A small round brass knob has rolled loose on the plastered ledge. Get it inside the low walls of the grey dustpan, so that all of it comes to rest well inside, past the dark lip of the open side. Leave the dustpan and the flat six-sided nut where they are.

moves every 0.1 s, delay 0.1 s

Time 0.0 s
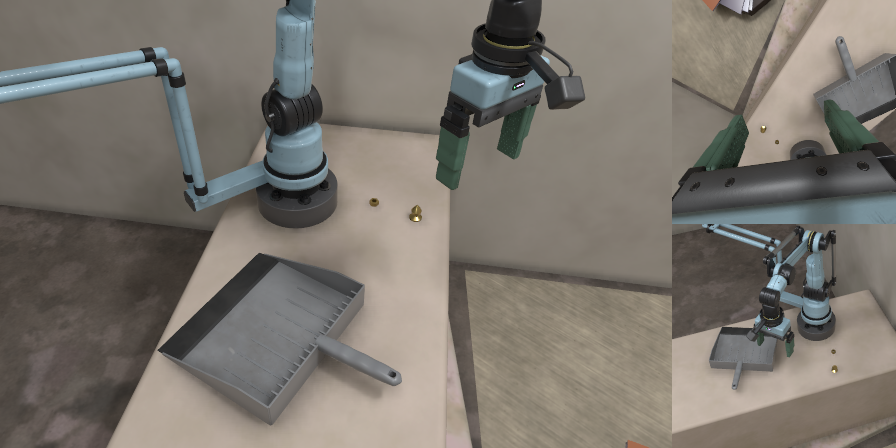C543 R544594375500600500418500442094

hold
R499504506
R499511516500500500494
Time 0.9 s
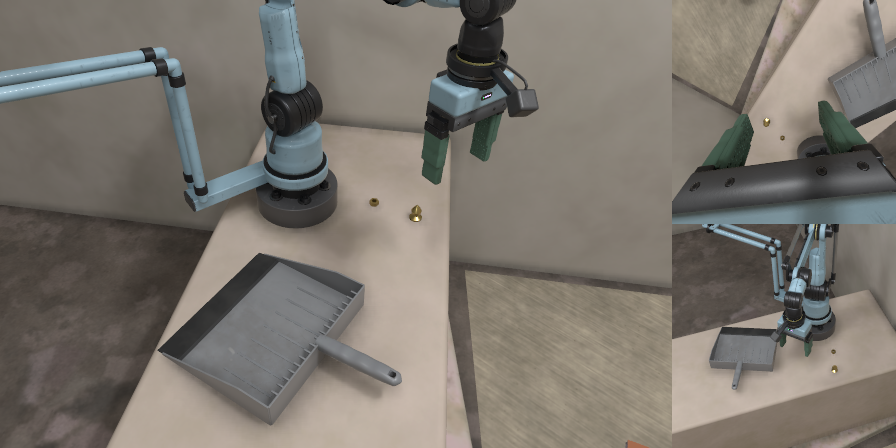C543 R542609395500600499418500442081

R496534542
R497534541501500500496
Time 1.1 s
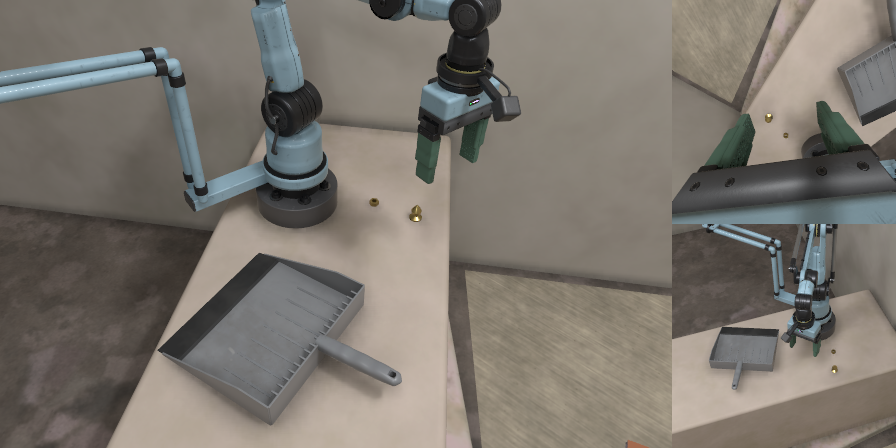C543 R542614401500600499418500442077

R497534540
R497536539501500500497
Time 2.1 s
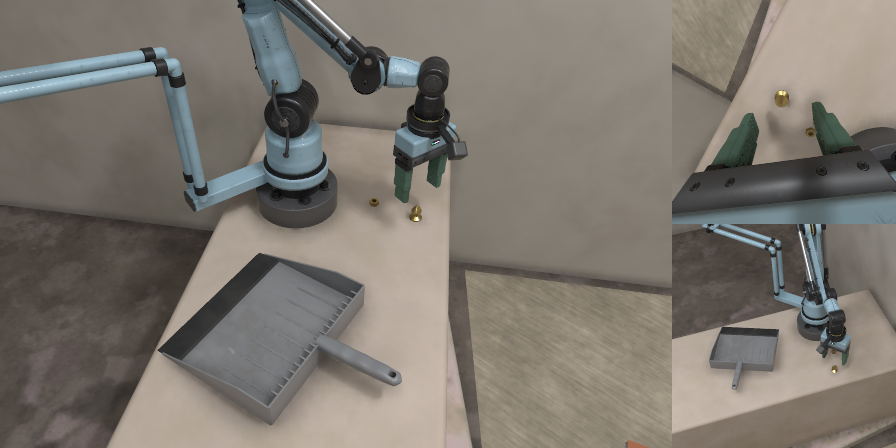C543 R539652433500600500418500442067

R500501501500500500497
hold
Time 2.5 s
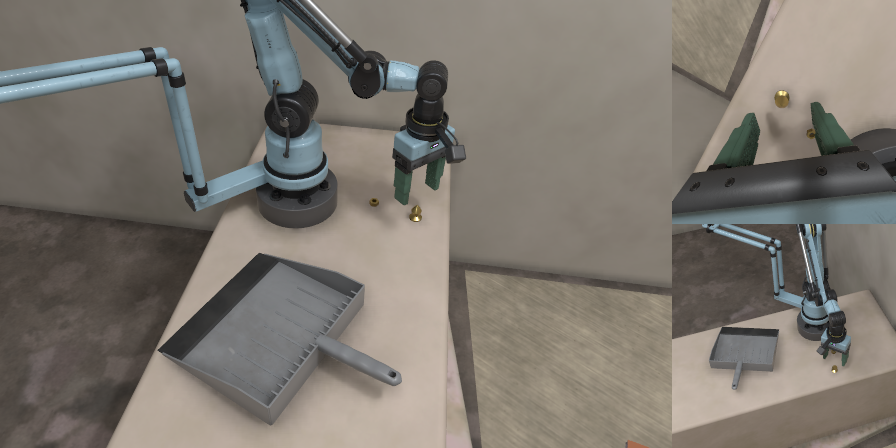C543 R539653434500600500418500443064

hold
R502510499500500500497
R503520499500500500493
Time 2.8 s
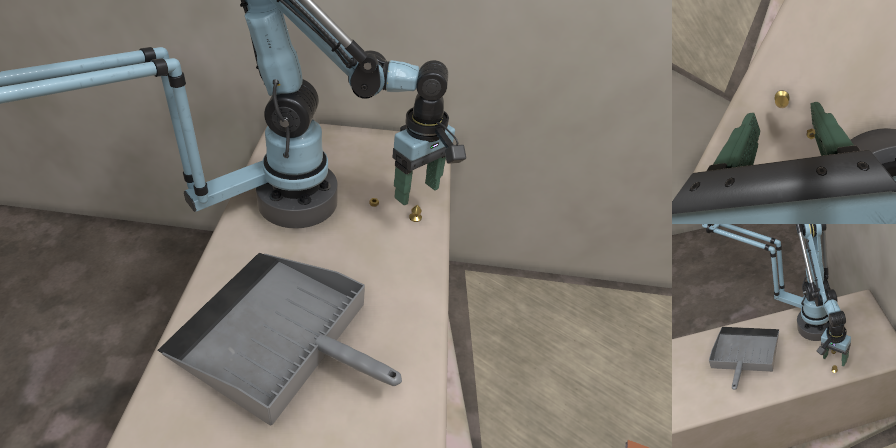C543 R539653434500600500418500442064

R503525499
R502525499
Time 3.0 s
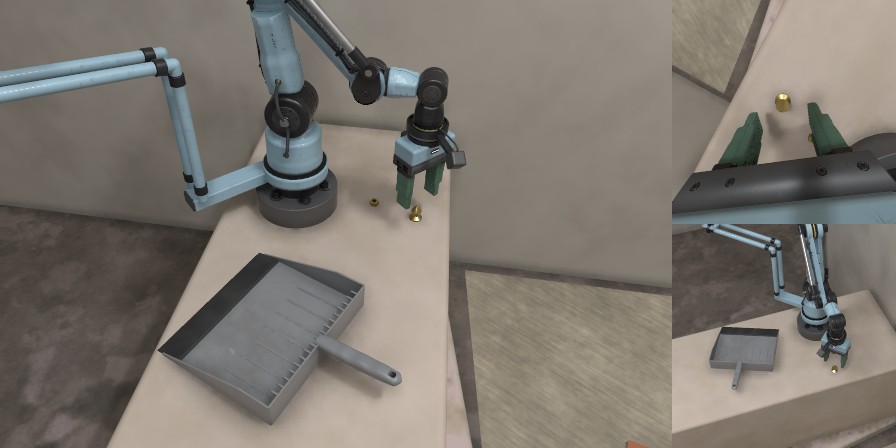C543 R539656434500600500418500442057

R501522499
R500516499
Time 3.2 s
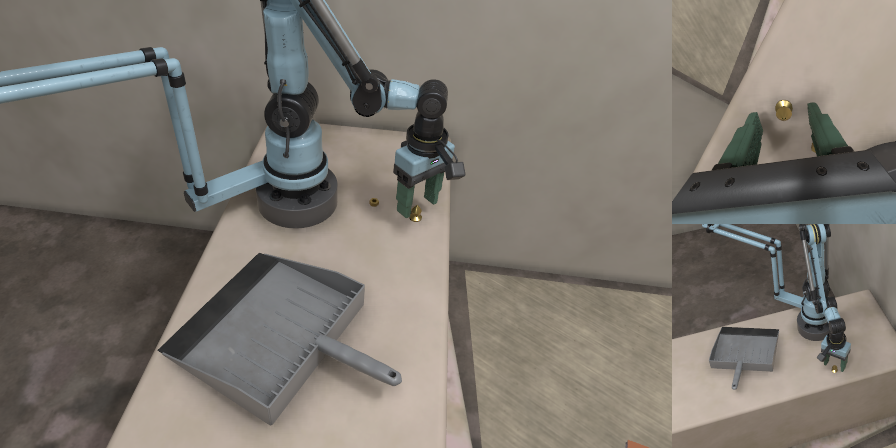C543 R540662433500600500418500442057

R500509500
R500503500500500500497
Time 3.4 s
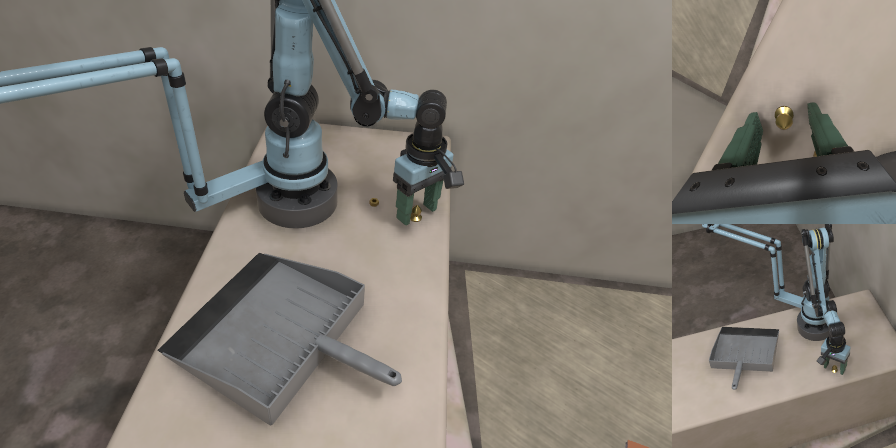C543 R540666433500600500418500442057

hold
hold
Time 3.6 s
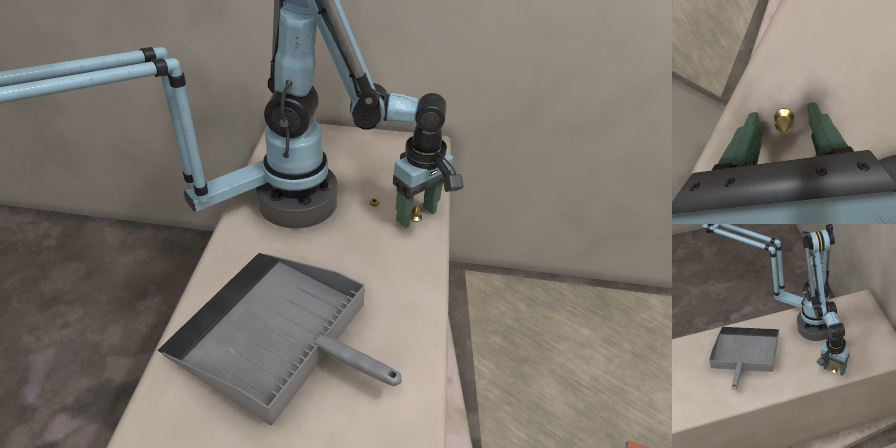C543 R540667433500600500418500442057

R500500500500500500460
R500500500500500500460
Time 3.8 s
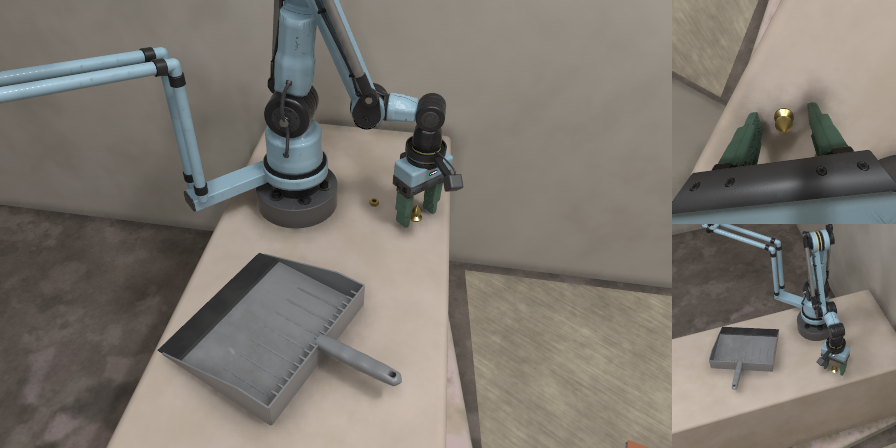C543 R540666433500600500418500442054

R500500500500500500460
hold
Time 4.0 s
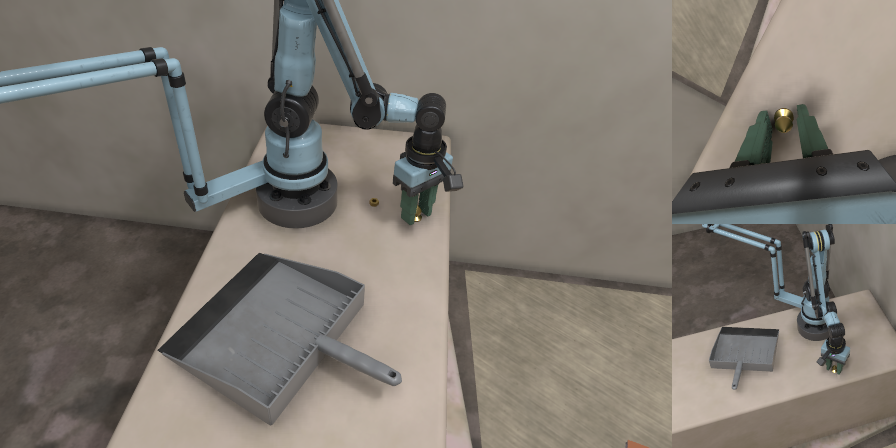C543 R540666433500600500418500442026

hold
hold
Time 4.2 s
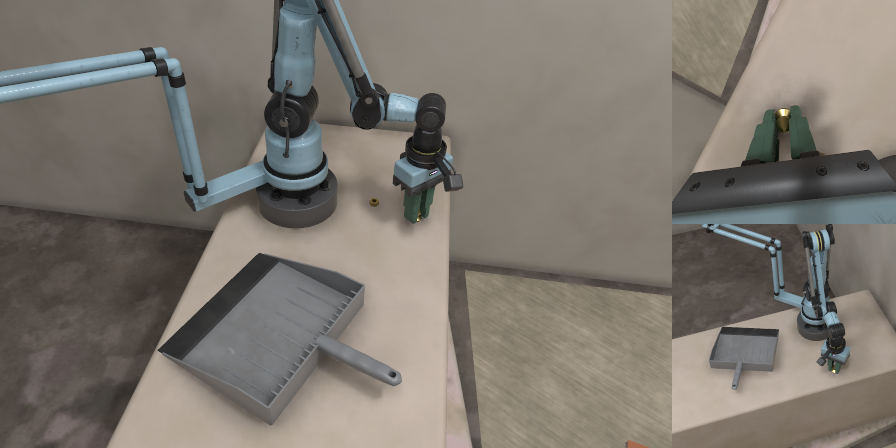C543 R540666433500600500418500442018

hold
R499488497
R498476492
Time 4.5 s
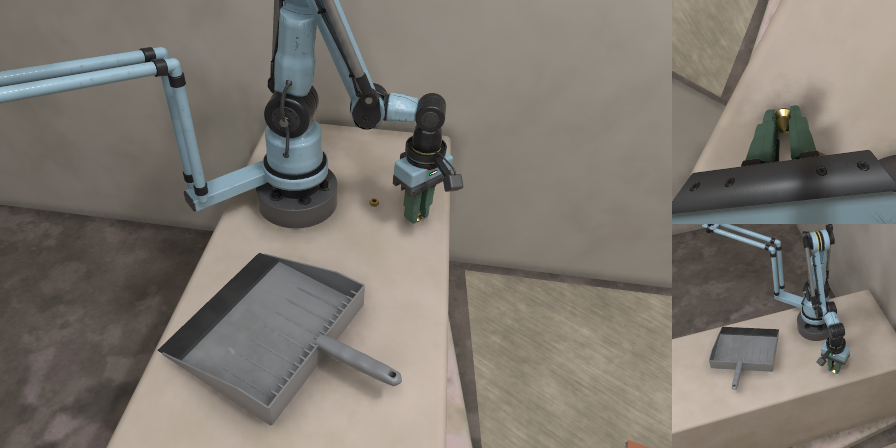C543 R540666433500600500418500442018

R494467481
R490465470
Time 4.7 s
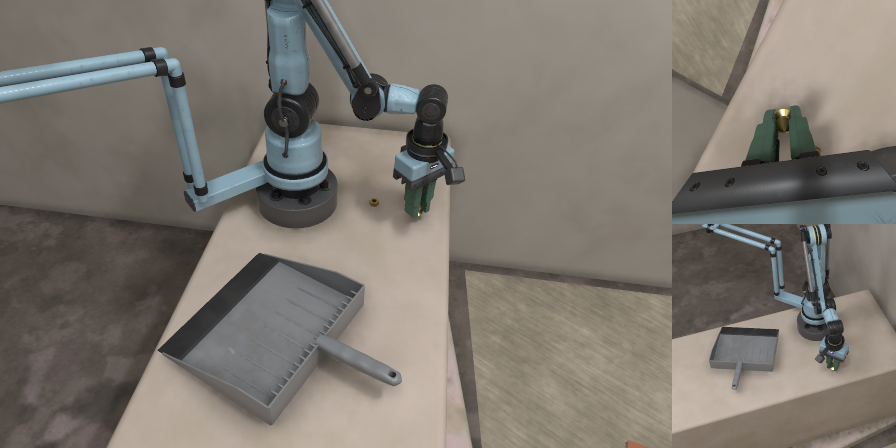C543 R539660431500600500418500442018

R483469461500500500500
R477475457
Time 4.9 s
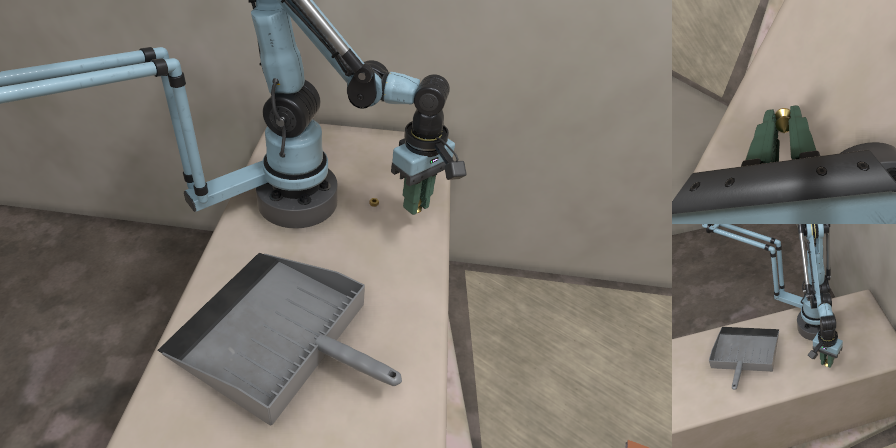C543 R537653424500600500418500442018

R471481456
R468486457
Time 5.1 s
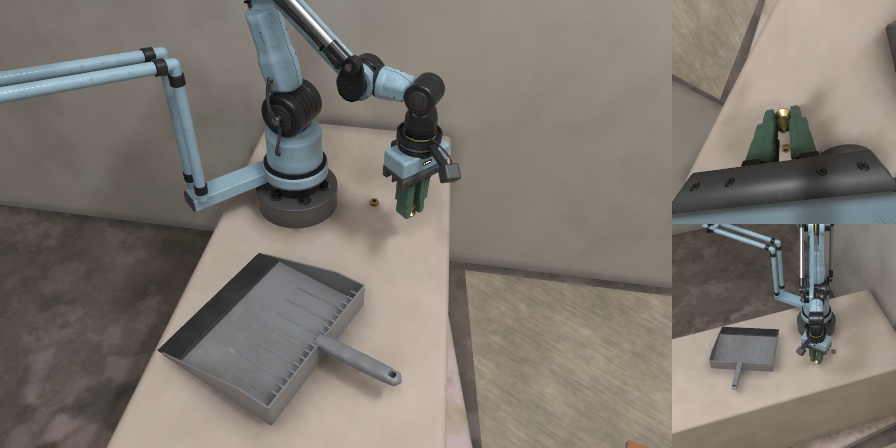C543 R532648415500600501418501442018

R464490458
R461494459
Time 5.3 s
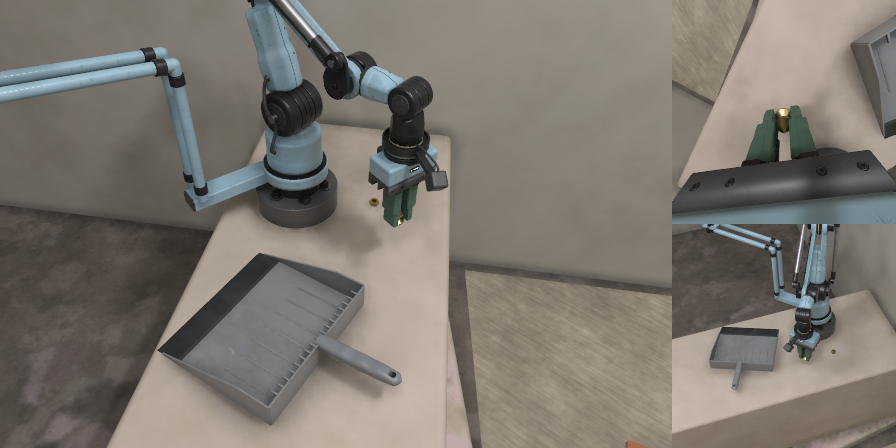C543 R525646407501600501418501442018

R458497461
R458500463
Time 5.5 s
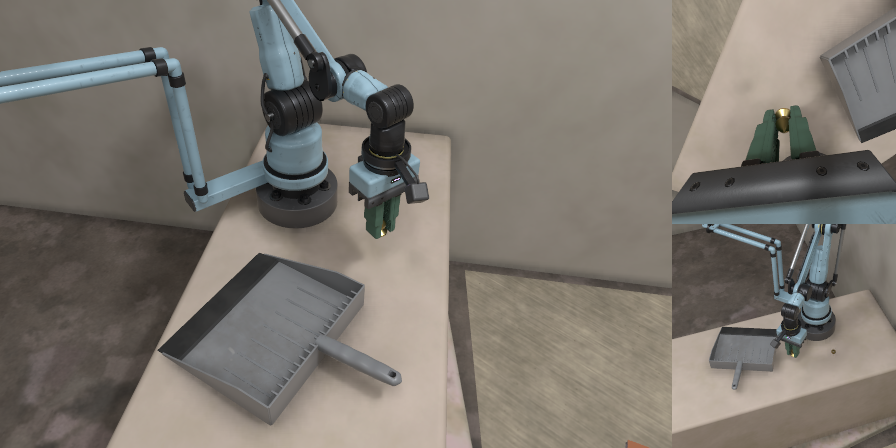C543 R517645399501600501418501442018

R456503464
R456506465
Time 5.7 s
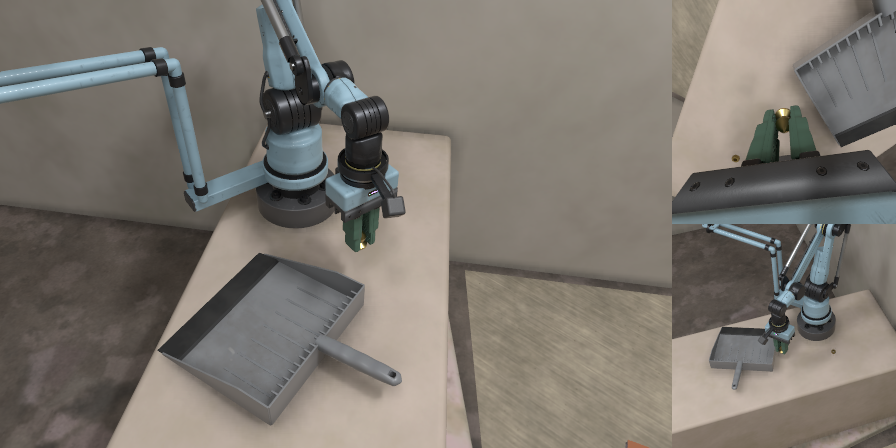C543 R509645392501600501418501442018

R455509466
R455512467
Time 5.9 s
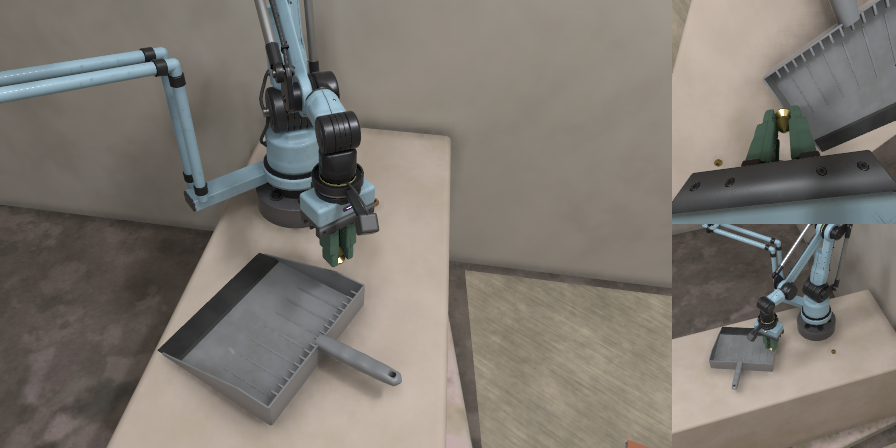C543 R500646385501600500418501442018

R456518468
R459522469
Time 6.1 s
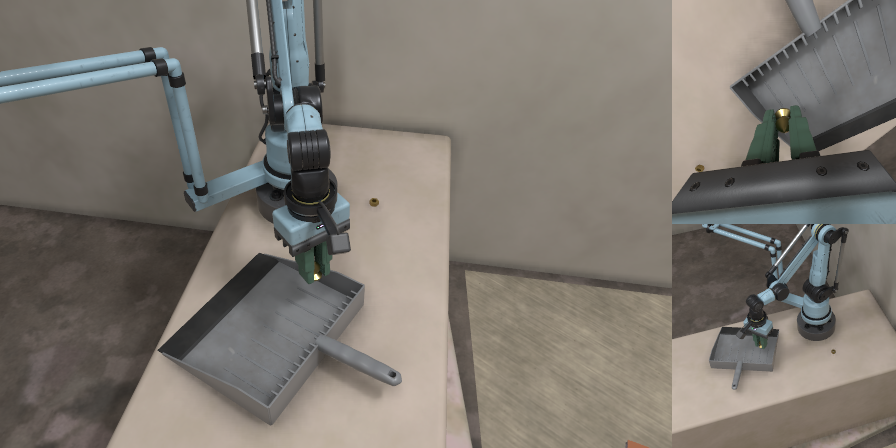C543 R491649379501600500418501442018

R466527473
R474529479
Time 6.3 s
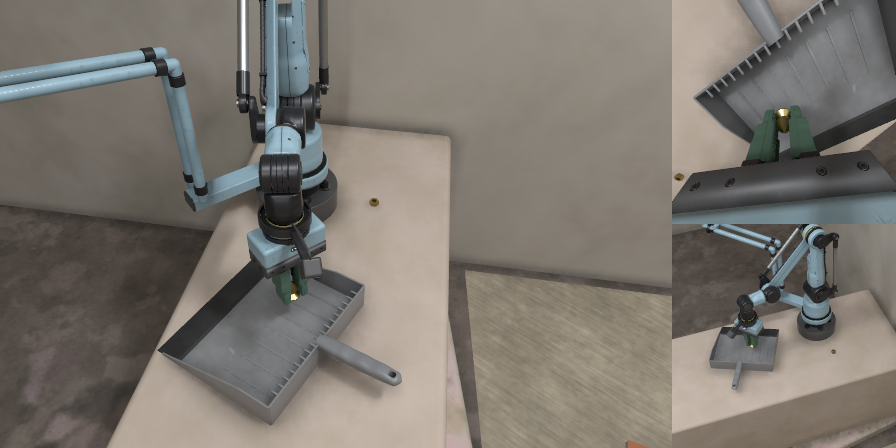C543 R483653372501600500418501442018

R484527487
R492521494
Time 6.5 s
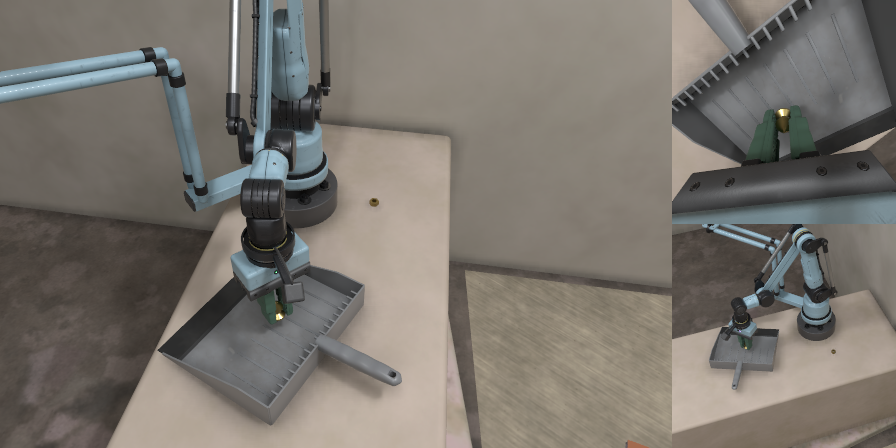C543 R479659369500600500418500442018

R497513498
hold
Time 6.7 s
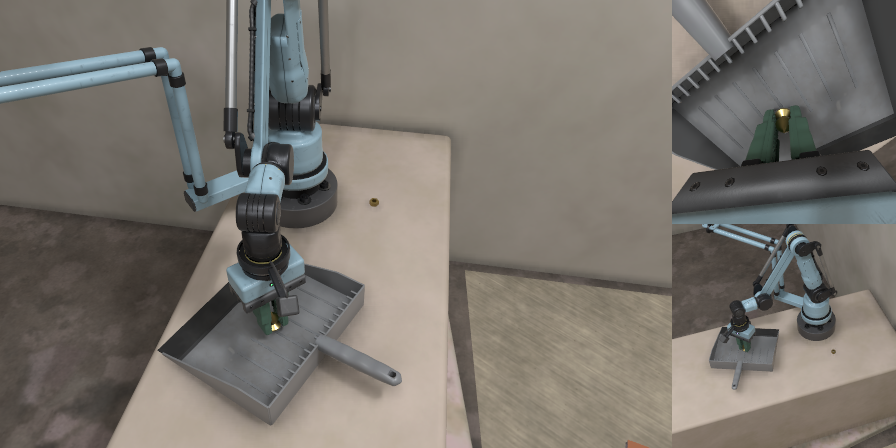C543 R478663368500600500418500442018

hold
hold
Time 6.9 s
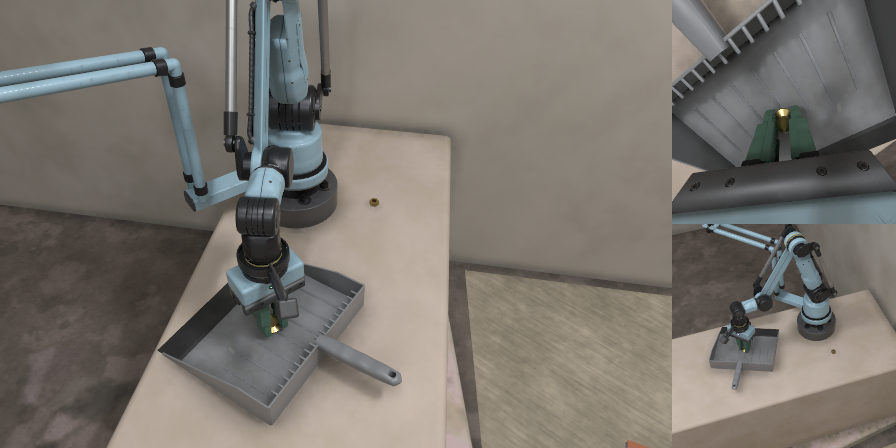C543 R477664368500600500418500442018

R501501500
R501503500
R500505500
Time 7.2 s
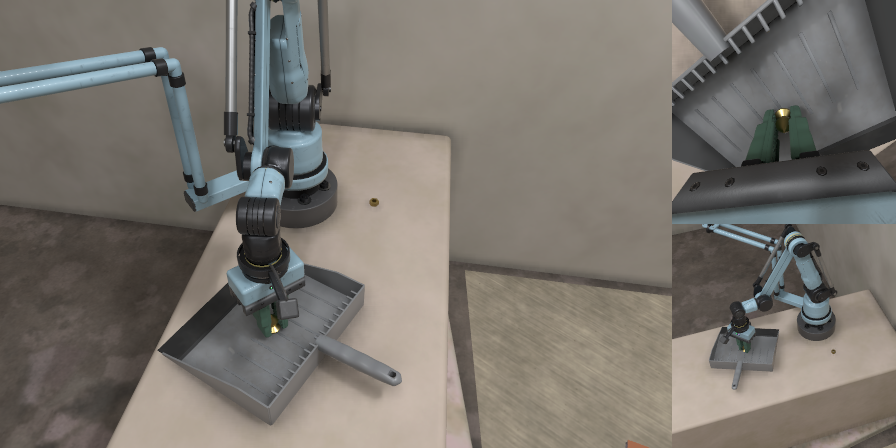C543 R478664368500600500418500442018

R500506500
R500506500
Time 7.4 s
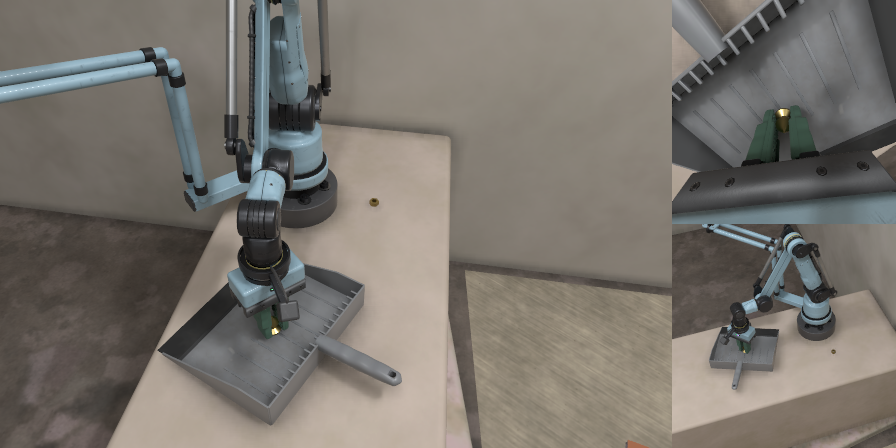C543 R478665368500600500418500442018

R500500500
hold
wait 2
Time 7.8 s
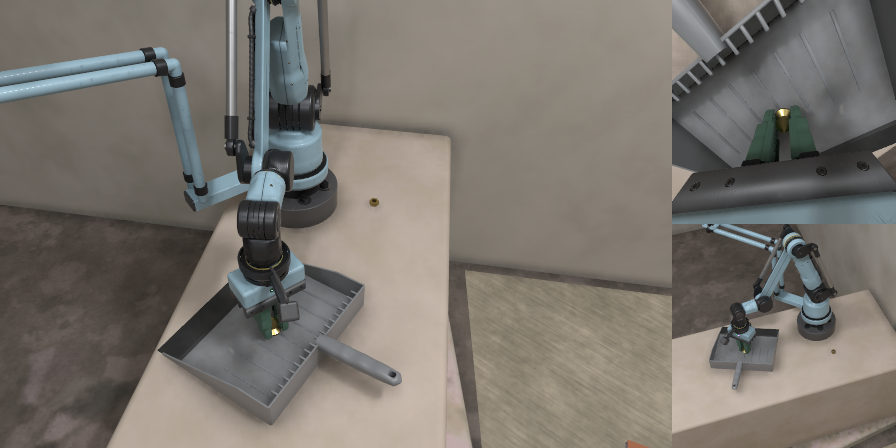C543 R478665368500600500418500442018

hold
hold
R500500500500500500532
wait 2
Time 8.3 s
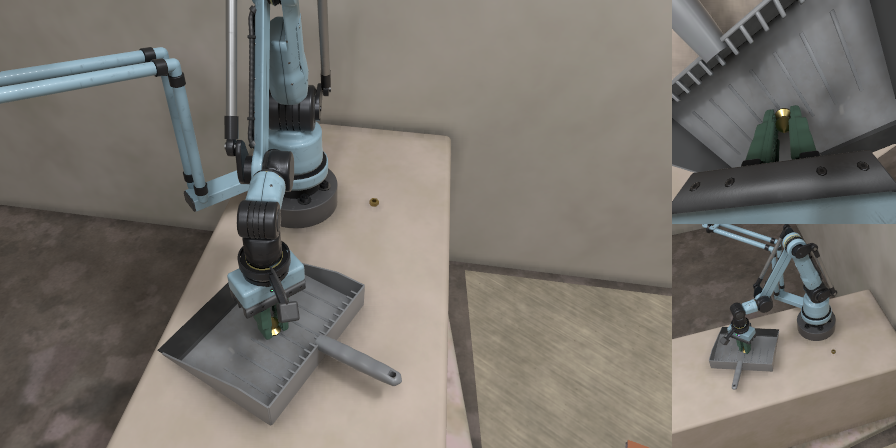C543 R478665368500600500418500442018

hold
hold
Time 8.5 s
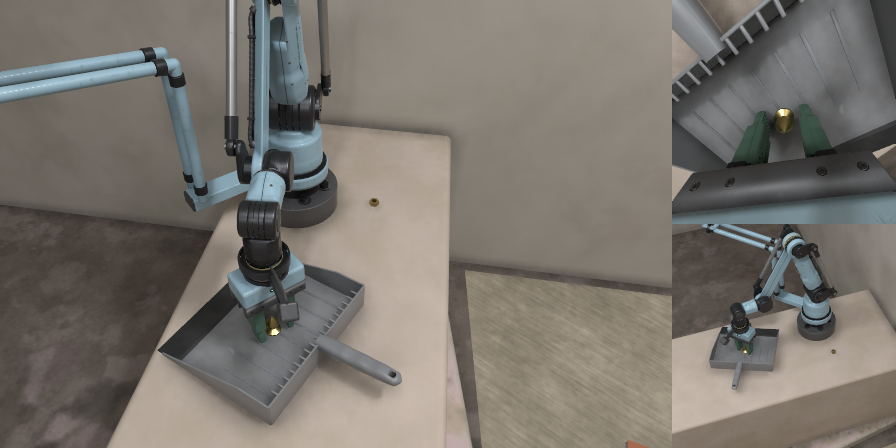C543 R478666368500600500418500442045

hold
R500499500500500500504
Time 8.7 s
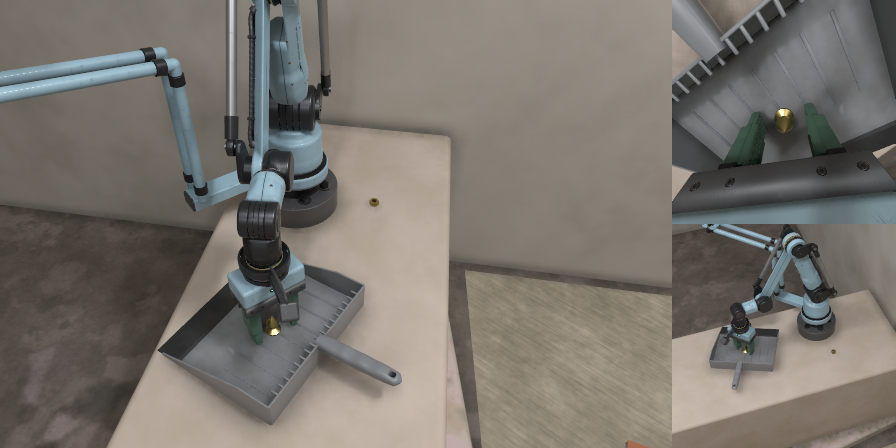C543 R478666368500600500418500442050

R500491500
R500481501500500500506
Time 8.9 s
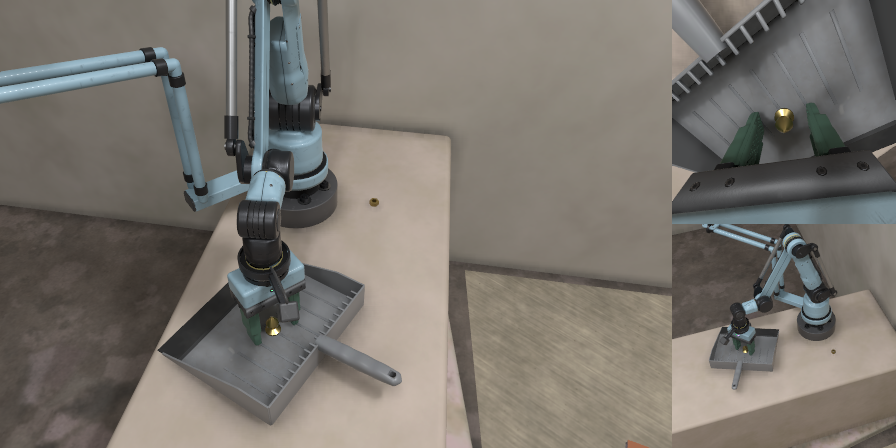C543 R478665368500600500418500442054

R500469503
R500460505500500500507
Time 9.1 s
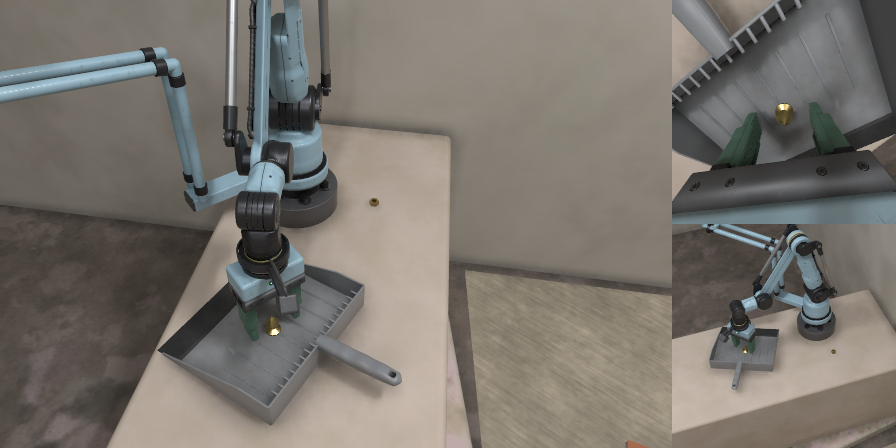C543 R478660368500600500418500442060

R501456508
R501456511500500500503
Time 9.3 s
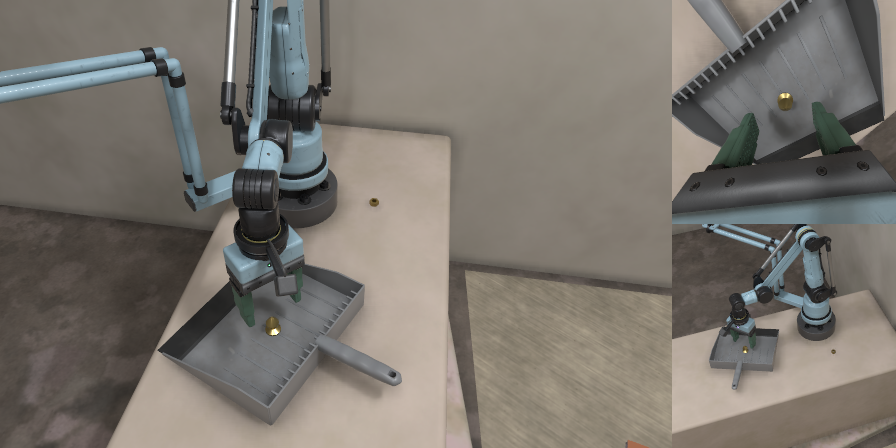C543 R478654369500600500418500442067

R501463512
R501470511
